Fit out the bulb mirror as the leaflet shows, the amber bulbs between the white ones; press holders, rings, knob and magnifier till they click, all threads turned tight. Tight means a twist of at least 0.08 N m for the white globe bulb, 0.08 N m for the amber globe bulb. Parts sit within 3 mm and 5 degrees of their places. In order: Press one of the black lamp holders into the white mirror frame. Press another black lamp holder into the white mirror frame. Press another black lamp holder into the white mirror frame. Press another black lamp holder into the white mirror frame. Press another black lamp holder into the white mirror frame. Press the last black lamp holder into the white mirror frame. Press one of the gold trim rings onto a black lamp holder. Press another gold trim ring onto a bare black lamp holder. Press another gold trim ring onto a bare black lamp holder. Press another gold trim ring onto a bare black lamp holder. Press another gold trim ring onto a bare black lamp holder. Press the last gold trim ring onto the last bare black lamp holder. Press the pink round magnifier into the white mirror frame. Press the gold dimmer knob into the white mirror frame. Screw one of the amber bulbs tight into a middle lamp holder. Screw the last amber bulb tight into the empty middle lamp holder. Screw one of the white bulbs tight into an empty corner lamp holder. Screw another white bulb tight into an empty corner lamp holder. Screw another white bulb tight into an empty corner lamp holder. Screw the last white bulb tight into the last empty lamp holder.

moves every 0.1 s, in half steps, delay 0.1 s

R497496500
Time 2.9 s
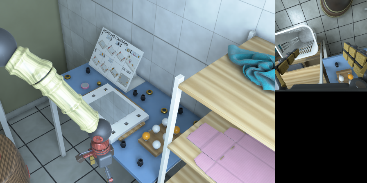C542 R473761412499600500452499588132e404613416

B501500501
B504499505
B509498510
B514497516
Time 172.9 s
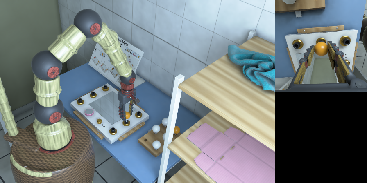C542 R495801537499600500424500434042e455641504

R499500499500546500500
R499500499500592500500
R497500497500608500500
R497500497500610500500
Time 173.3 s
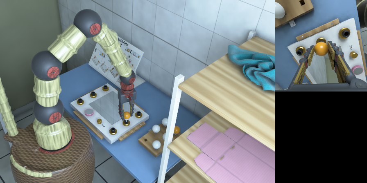C542 R495801537500600500404500472042e455641504

R497500497501612501500
R497500497501612501500
R497500497500612500500
R497500497500612500500
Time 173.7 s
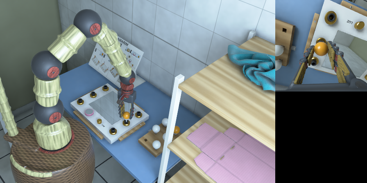C542 R495801537500600500414500551042e455641504

R497500497501612501500
R497500497501610501500
R499500499501610501500
R499500499501612501500
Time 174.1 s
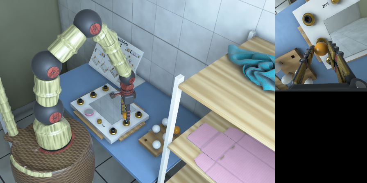C542 R495801537500600500479500598042e455641504

R499500499501612501500
R499500499501612501500
R499500499500612500500
R499500499501612499500
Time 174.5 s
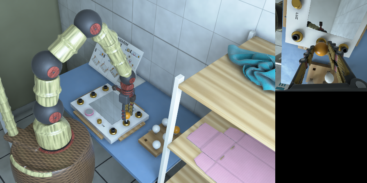C542 R495801537500600500558501581042e455641504

R497500497503610500500
R499500499503610500500
R499500499500612500500
R499500499500612500500
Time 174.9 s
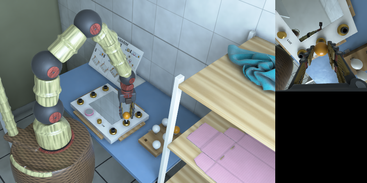C542 R495801537500600500599500513042e455641504

R499500499501612501500
R497500497503604500500
R497500497500566500500
hold
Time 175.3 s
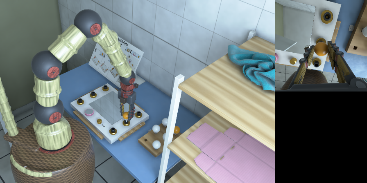C542 R495801537500600500581500441042e455641504

R497500497500504500500
hold
R499496499
hold
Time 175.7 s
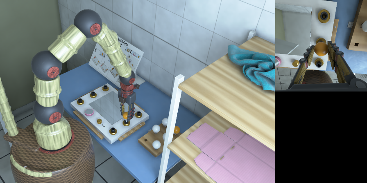C542 R495801537500600500578500437042e455641504

hold
hold
R499496499500500500512
hold
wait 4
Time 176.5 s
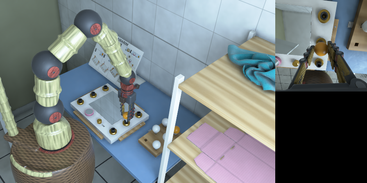C542 R495801537500600500578500437044e455641504

hold
hold
R499498499500496500500
R497498497500460500500
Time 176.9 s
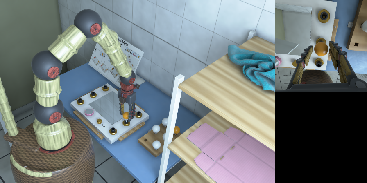C542 R495801537500600500578500437054e455641504

R497500497499414499500
R497498497499388499500
R499498499500380500500
R499496499500380500500
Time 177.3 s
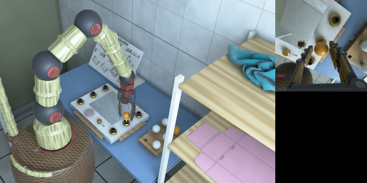C542 R495801537500600499599500486054e455641504

R499496499500380500500
R499496499500380500500
R499496499500380500500
R499496499499382499500
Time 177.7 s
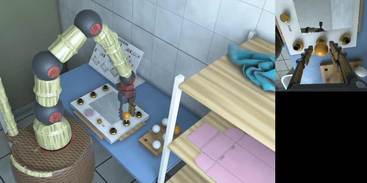C542 R495801537500600500572500569054e455641504

R499496499500382497500
R497496497500380500500
R497496497500380500500
R499496499500380500500
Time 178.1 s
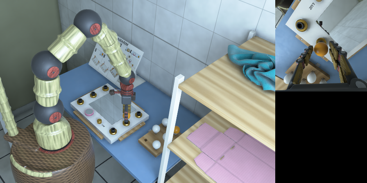C542 R495801537500600500491500600054e455641504

R499498499499380499500
R499498499499382499500
R499496499500382500500
R499496499500380500500
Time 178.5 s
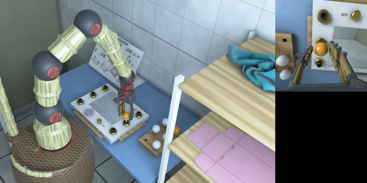C542 R495801537500600500417500556054e455641504

R499496499500380497500
R499498499500380497500
R499498499500382500500
R499498499500382500500
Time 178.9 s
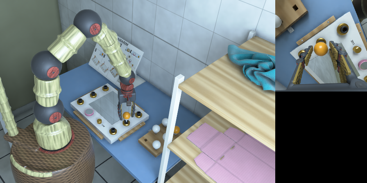C542 R495801537500600500405500469054e455641504

R499496499499380499500
R499496499499380499500
R497496500500380500500
R499496499500380500500
